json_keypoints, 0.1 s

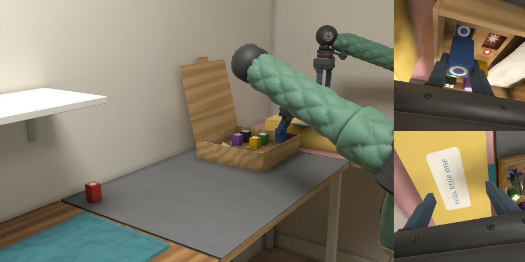R 605 -568 263, 0 0 -100, 0 100 0, 84. L 699 -376 94, 42 0 -91, 0 100 0, 35. Base. Camera -121 1277 564, 59 -77 -25, -80 -60 -1
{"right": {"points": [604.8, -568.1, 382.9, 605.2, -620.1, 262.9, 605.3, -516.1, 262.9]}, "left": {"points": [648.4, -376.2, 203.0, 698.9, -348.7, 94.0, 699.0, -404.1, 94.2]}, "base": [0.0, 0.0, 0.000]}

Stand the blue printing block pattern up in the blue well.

{"right": {"points": [604.9, -568.4, 382.6, 605.3, -620.4, 262.6, 605.5, -516.4, 262.6]}, "left": {"points": [648.5, -376.3, 200.3, 698.9, -352.8, 91.4, 699.1, -400.0, 91.5]}}
